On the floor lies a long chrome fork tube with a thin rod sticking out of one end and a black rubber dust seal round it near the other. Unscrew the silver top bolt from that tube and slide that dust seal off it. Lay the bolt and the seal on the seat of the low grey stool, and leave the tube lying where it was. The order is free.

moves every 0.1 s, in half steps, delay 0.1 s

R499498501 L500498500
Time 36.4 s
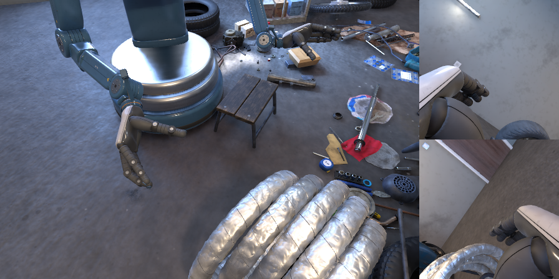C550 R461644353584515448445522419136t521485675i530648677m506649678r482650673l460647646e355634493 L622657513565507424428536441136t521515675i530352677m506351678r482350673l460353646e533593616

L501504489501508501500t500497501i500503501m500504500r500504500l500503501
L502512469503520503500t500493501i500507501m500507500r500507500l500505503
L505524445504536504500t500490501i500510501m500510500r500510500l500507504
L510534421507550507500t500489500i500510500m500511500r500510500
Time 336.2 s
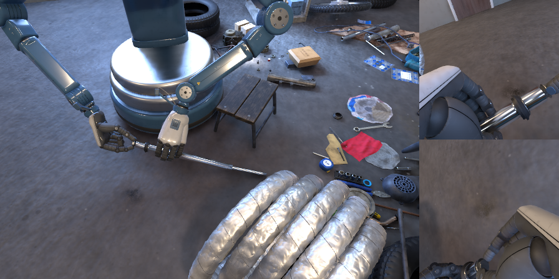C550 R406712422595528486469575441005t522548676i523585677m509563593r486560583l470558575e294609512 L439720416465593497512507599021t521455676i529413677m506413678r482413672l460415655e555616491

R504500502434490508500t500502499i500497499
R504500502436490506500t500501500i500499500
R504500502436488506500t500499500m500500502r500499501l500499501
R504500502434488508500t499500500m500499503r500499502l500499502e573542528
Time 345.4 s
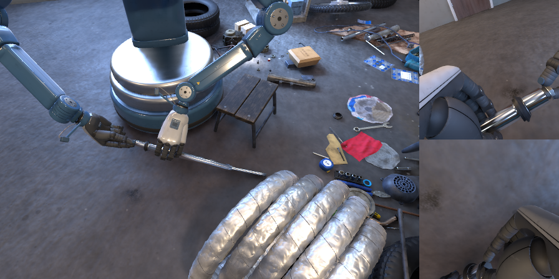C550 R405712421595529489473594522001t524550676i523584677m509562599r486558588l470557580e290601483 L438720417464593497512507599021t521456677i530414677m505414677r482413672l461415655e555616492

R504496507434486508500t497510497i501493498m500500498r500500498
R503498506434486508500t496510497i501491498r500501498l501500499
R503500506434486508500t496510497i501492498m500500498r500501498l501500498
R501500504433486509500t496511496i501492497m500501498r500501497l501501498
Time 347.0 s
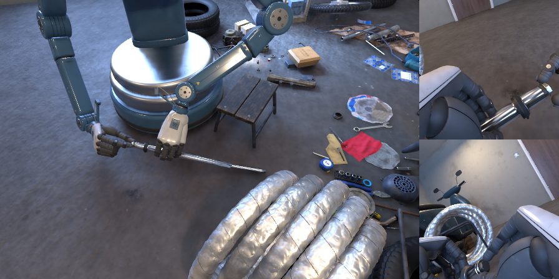C550 R405712421596523481494452413010t517542677i522586679m509562606r486557594l470556584e326629522 L438720417464593497512507599021t522455677i530413678m505413678r482413672l460415655e555616491

R501498501456486505500t504506499
R501498501477490502500t503504500
R500498500t502504500i500496499
R499498501
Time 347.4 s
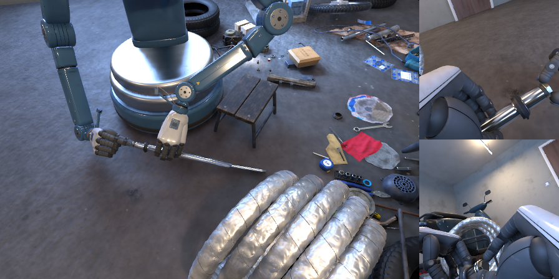C550 R405712422596521482502430428006t520547677i522586679m509562606r486557594l470556584e334633509 L438720417464593497511507599021t522456677i530413678m505414677r482413672l462415655e555616491

R497496503i501495499
R499496501t502504499
Ri501494498
hold
hold
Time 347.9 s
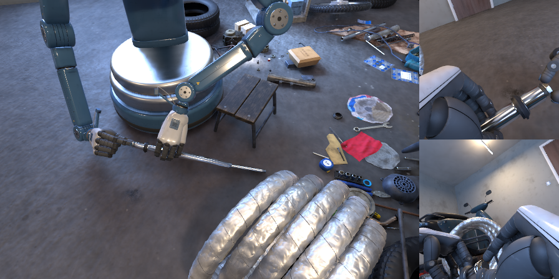C550 R405711422596521483502431428003t522549677i522584678m509562606r486557594l470556584e334632508 L438720417464593497511507599021t522455677i530413678m505413678r482413672l462415655e555616491

Rt500500499i500498499
Rt500496499i499503499
Rt500491500i499508500 Lt502475492
Rt500490500i499509500
Rt500494500i499508500
Rt499498500i499504500
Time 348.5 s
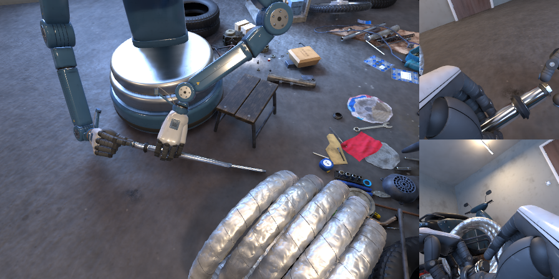C550 R405712422596521483502431428014t522541676i522590677m509562606r486557594l470556584e334632508 L438720416464593497511507599021t522455677i530412678m505413678r482413672l462415655e555616491

hold
Ri500500501
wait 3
R501498499
R506498497499498501500
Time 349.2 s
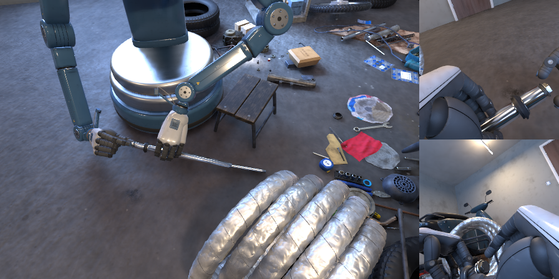C550 R405712422596521483502431428018t521539676i522594678m509562606r486557594l470556584e334632508 L438720417464593497511507599021t522455677i530412678m505413678r482413672l462415655e555616491

R509500498499496501500
R509500498500494500500
R507498496
R504496496
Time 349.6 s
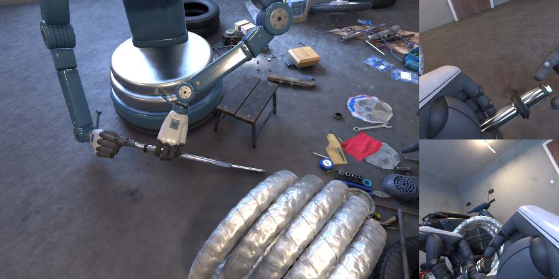C550 R407712421597521486505430428018t521539676i522594678m509562606r486557594l470556584e335633506 L438720417464593497511507599021t522455677i530412678m505413678r482413672l462415655e555616491

R501498499
Lt501476491i500512496r500502499
hold
hold
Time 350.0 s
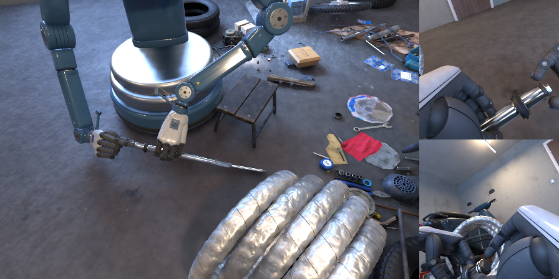C550 R407712421597521486505430428018t521539676i522594678m509562606r486557594l470556584e335633505 L438720417464593497511507599021t522455676i530412678m505413678r482413672l462415655e555616491

hold
R503498500t500502500i500496500
R506500500t500504500i500494500
R506500500i500494500
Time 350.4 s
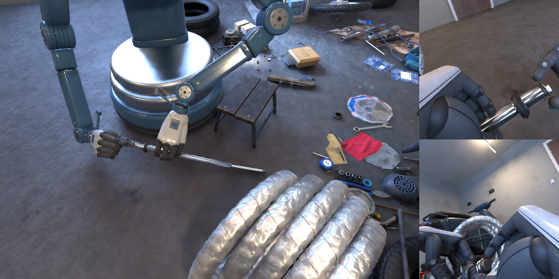C550 R407712421597521486505430428016t521540676i522592678m509562606r486557594l470556584e335633505 L438720417464593497511507599021t522455676i530412678m505413678r482413672l461415655e555616491

Rt500504501i500496500
Rt500503500i500499499
Rt501504499i501493498m500500499r500500499
Rt501513496i502484495m500500496r500500496l501500497
Rt502520494i504477493m500499495
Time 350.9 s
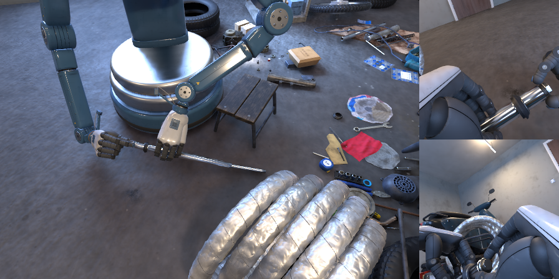C550 R408712421597521486505430428011t521543677i522588678m509562605r486557593l470556584e336633505 L438720417464593497511507599021t522455676i530412678m505413678r482413672l461415655e555616491

Rt502520494m500500495r500500496l501501496
Rt502521493m500500495r500500496l501501496
Rt502518495i502482494m500500495r500500496
Rt502517495m500500496r500501496l500501497
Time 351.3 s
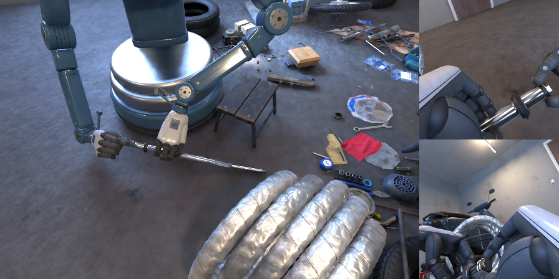C550 R408712421597521486505430428009t521544676i523587678m509562599r486557588l470557579e336633505 L438720417464593497511507599021t522455676i530412678m505413678r482413672l461415655e555616491

Rm500500496r500501496l500501497
R499496501t502516496i503482495m500500496r500501496l500501497
R496496501i503483495m500500496r500501496l500501497
R494496503m500501496l500501497 Lt500477493i499513496m501507497
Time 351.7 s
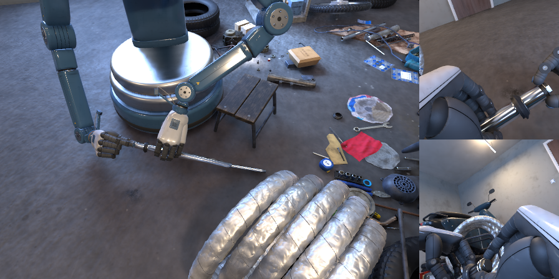C550 R408712421597521486505430428010t521543676i522587678m509562593r486558583l470558575e336633505 L438720417464593497511507599021t522455676i530412678m505413678r482413672l461415655e555616491

R493498501t502512497i502487496m500501496r499501497l500501497
R493498501t502509498i501490497m500501497r499502498l500501498
R493496501m500501498
Ri501491497r500502499
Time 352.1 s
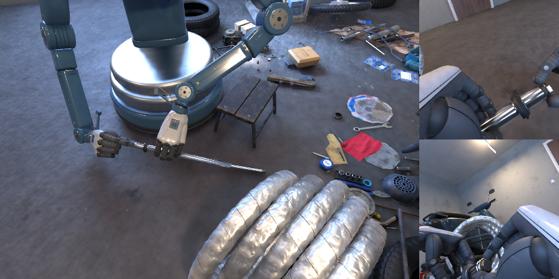C550 R407712421597521486505430428011t522543677i522587678m510563589r486559579l469560572e335633505 L438720417464593497511507599021t522455676i530413678m506413678r482413672l461415655e555616491

hold
hold
R499496501t500513497i501488497
R496496501t501515496i502486496m500500501
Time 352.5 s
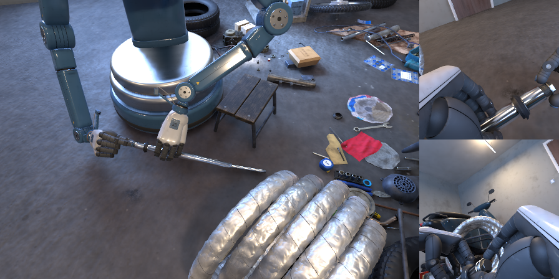C550 R406712421597521486505430428011t522543677i522587678m510564588r486561579l469560572e335632506 L438720417464593497511507599021t522455676i530413678m506413678r482413672l461415655e555616491

R490496501
R487494501t501513496
R483492502i502487496
R481492503
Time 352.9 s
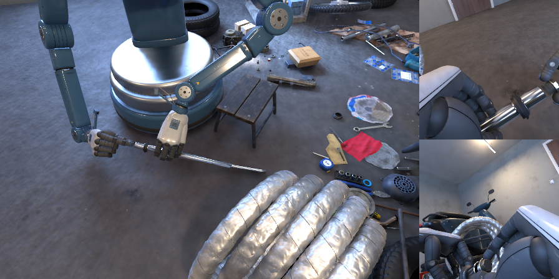C550 R404711421597521486505431428011t522543676i522587678m510564589r486561579l469560572e333632506 L438720417464593497511507599021t522455676i530413678m506413678r482413672l461415655e555616491

R479492503
R477492502t501515496i502485496
R479492500t501517495i502484495 Lr501502500
R483494502i502483495
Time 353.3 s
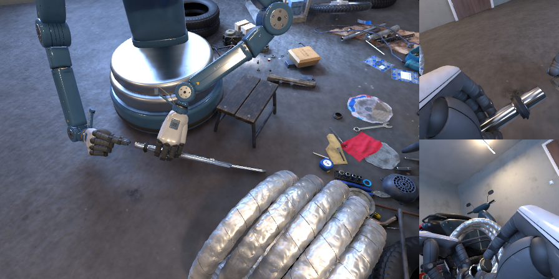C550 R399710422597521486505430428011t522543676i522587678m510564589r486561579l469560572e330631507 L438720417464593497511507599021t522455676i530413678m506413678r482413672l461415655e555616491

R491496502t501516496i502484495
hold
hold
Rt501514496i502485496 L499504496500500497500
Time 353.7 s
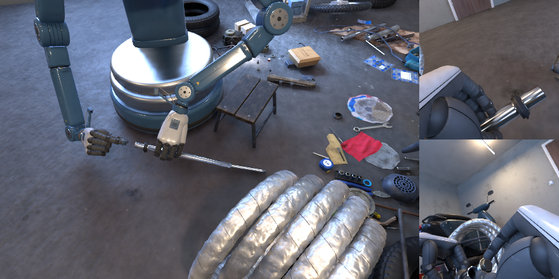C550 R398710422597521486505430428011t522543676i522587678m510564589r486561579l469560572e329631507 L438720417464593497511507599021t522455676i530412678m506413678r483413672l461415655e555616491

L493516490499498496500
Rt501513496i502486496 L490530482498494491500e460516488
Ri502487496e506502500 L486540478498494489500e447520483
Rt501511497 L487544474499494487500e441522483
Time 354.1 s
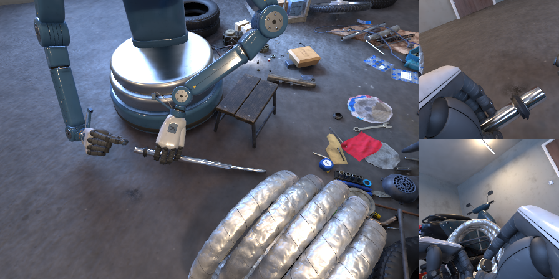C550 R398710422597521486505430428011t522543676i522587678m510564589r486561579l469560572e329630507 L437725414469595496509507599021t522455676i530412678m506413678r483413672l461415655e550618490

Rt501512497 L489544475499492487500e441522485
Rt501514497i502486496 L491540475498492486500e443520487
Rt501515496i502485495 L493536477496494487500e445518487
L494532478498494489500
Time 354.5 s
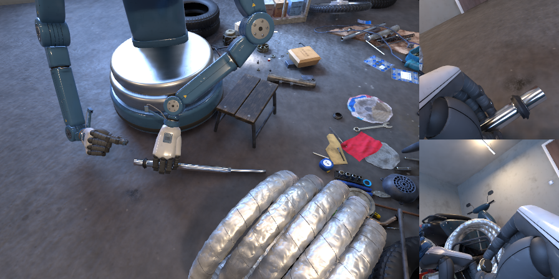C550 R398710422597521486505430428011t522543676i522587678m510564589r486561579l469560572e330631507 L435736408478597495505506600021t522455676i530412678m506413678r483413672l461415655e538622487

Ri502486496 L495528483499496490500
L498524489499498493500
L499518496499498493500
L500512500
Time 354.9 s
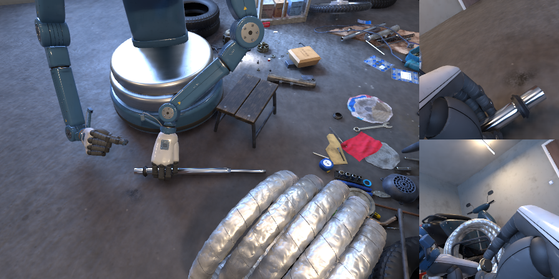C550 R398710422597521486505431428011t522543676i522587678m510564589r486561579l469560572e329631508 L434743405484599494503506600021t522455676i530412678m506413677r483413672l461415655e529625485

L499506501
Rt500513497 L501502501499500499500
hold
hold
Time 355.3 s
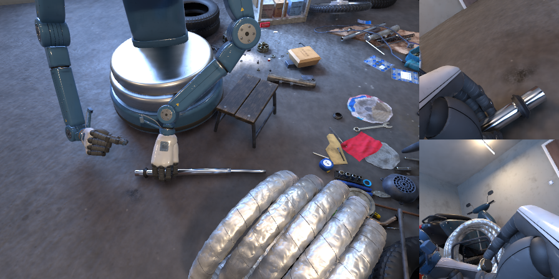C550 R398710422597521486505430428011t521543676i522587678m510564589r486561579l469560572e330631508 L434745405486599494503507600021t522455676i530412678m506413677r483413672l461415655e526626485

Rt501513497i502487496
Rt502512497i502488497 L500500500t500482495i499510497m500505498
Ri502489497 Lt500494498i500504499m500502499r500501500
Rt502511497 Lt500501500i500499500m500499500r500499500
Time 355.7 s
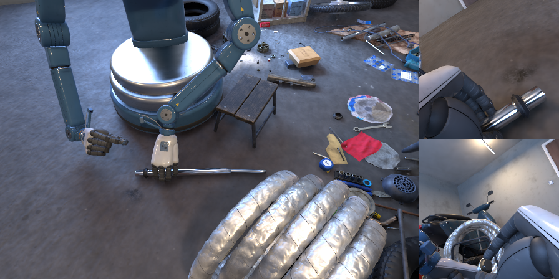C550 R398710422597521486505430428011t521543676i522587678m510564589r486561579l469560572e330631507 L434746405486599494503507600021t522455676i530412678m505413677r483413672l461415655e526626485

Rt501511497 Ll500499500
Ri501489497 Li500499500m500499500r500498500l500498500
Lt500501500i500499500m500499500l500498500
Lt500503500i500497500m500497500r500497500l500496500
Lt500507500i500493500m500493500r500493500l500491500
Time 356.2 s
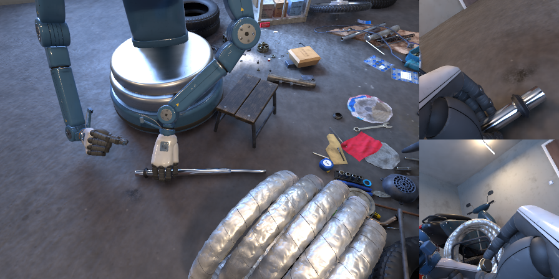C550 R398710422597521486505430428011t522543676i522587678m510564589r486561579l469560572e330631507 L434746405486599494503507600025t522457676i530410678m505411678r483411672l462413655e526626485

Lt499511500i500492500m500491500r500491500l500488500
Lt499510500i500495500l499489500
Lt499508500
Lt500505500
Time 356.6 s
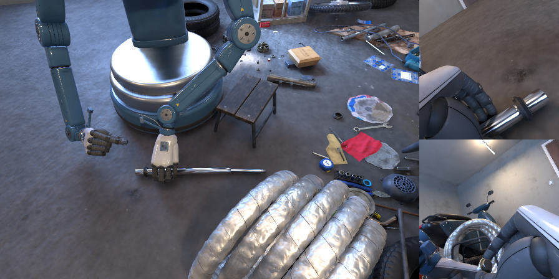C550 R398710422597521486505430428011t522543676i522587678m510564589r486561579l469560572e330631507 L434745405486599494503507600042t521466676i530402678m505403678r483403672l462401655e526626485

Lt500504501r500499500
Lt500503501
Lt500502501
Lt500501501
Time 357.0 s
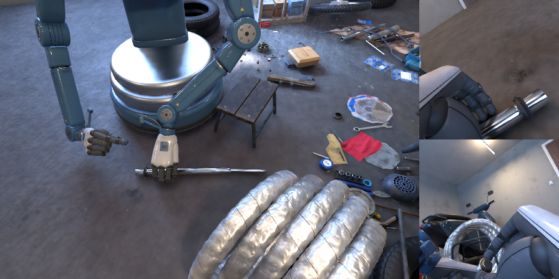C550 R398710422597521486505430428011t522543676i522587678m510564589r486561579l469560572e330631507 L434745405486599494503507600045t521468676i530402678m505402678r483401672l461399655e526626485

hold
Lt500500501
L499498501
L499486501
L500470500t501500500e519492491
L501448499t500498499e532486488
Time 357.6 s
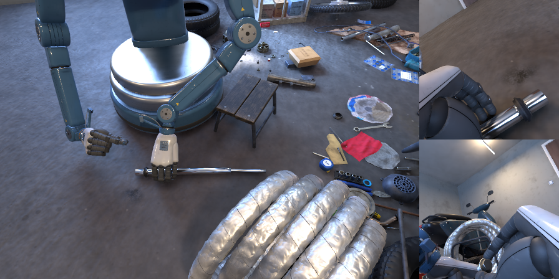C550 R398710422597521486505430428011t522543676i522587678m510564589r486561579l469560572e330631507 L434744405486599494502506600045t521468677i530402678m505402678r483401672l461399655e526626485

L504432499e540482488
L513416496e550476490
L527408494500498500500t500499500e561472491
R508494500500500506500 L544410493501494501500e568468493
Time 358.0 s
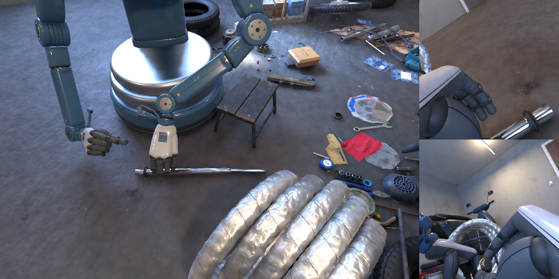C550 R398710422597521486505430428011t522543676i522587678m510564589r486561579l469560572e330631507 L436729405487599493502507600043t521466677i530402678m505402678r483401672l461399655e535622483

R520488501502500511500 L559414491501494501500e574464496
R533480500503502519500 L567414488501494499500e574460498
R543476500503502524500 L569414490503492500500e572460500
R554472500504504529500 L570414488501492501500e571458501
